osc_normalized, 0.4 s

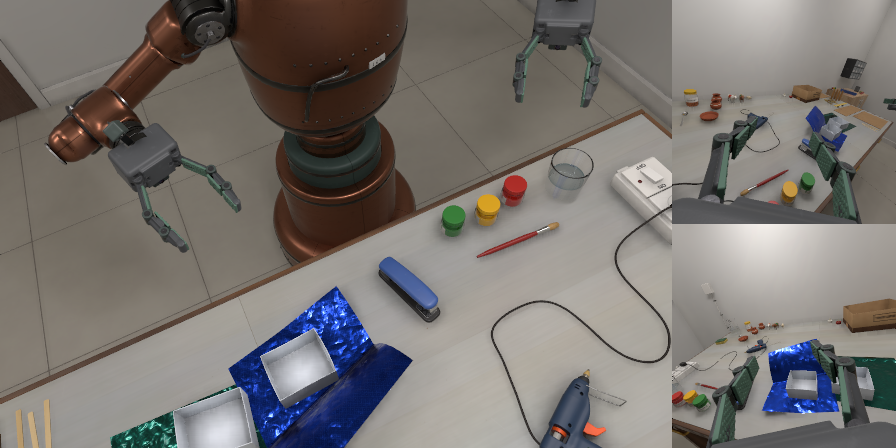R 526 -389 301, 92 32 -22, 34 -94 4, 90. L 564 217 300, 74 -64 -22, -66 -75 -7, 90. Camera 1037 -330 935, -54 15 -83, 42 90 -10

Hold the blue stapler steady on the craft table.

[0.092, 0.460, -0.286, -0.051, 0.256, -0.043, 0.07, 0.126, -0.476, -0.169, 0.115, 0.259, 0.182, 0.53]
